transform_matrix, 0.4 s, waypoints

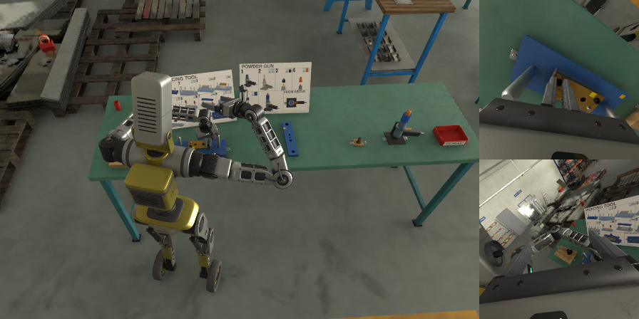R 289 -181 501, 37 91 -20, 83 -42 -36, 110. L 400 -87 73, -1 0 -100, -52 85 0, 12. Base. Camera -763 -533 1518, 60 14 -79, 22 -98 -1
right matrix: 0.415 0.832 0.369 0.289 0.035 -0.420 0.907 -0.181 0.909 -0.364 -0.203 0.501; gripper: 0.110
left matrix: -0.852 -0.524 -0.011 0.400 -0.524 0.852 -0.004 -0.087 0.012 0.002 -1.000 0.073; gripper: 0.012
base: 0.000 0.000 0.000

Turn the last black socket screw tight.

right matrix: 0.415 0.832 0.369 0.289 0.034 -0.419 0.907 -0.182 0.909 -0.364 -0.203 0.501
left matrix: -0.952 0.307 -0.005 0.400 0.307 0.952 -0.007 -0.087 0.003 -0.009 -1.000 0.073; gripper: 0.000
